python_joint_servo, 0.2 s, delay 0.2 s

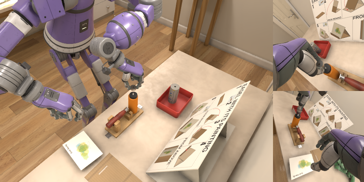R joints 34 66 9 105 90 -82 -30, 439 -370 221, 0 0 -100, 72 70 0, 51, tips 15 14 124, 24 80 125, 7 80 125, -10 40 66. L joints 113 -8 -99 81 68 -111 140, 474 -86 178, 0 0 -100, -59 -81 -1, 10, tips 15 -28 125, 15 -62 125, 6 -45 63, -11 -43 56. Torso joints 453. Base. Camera 887 -520 803, -46 50 -74, 72 69 2
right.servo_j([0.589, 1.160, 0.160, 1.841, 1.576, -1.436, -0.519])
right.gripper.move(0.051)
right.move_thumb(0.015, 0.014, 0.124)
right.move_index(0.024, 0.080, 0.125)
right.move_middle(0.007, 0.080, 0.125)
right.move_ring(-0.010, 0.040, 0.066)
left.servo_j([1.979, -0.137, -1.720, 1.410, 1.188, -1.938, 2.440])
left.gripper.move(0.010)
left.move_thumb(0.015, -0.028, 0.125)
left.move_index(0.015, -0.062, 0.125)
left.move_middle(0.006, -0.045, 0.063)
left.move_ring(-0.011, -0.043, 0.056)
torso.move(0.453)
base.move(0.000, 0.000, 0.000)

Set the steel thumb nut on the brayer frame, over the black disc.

right.gripper.move(0.050)
right.move_ring(-0.010, 0.040, 0.065)
left.servo_j([1.960, -0.138, -1.733, 1.403, 1.172, -1.925, 2.443])
left.gripper.move(0.000)
left.move_thumb(0.016, -0.042, 0.121)
left.move_index(0.017, -0.050, 0.122)
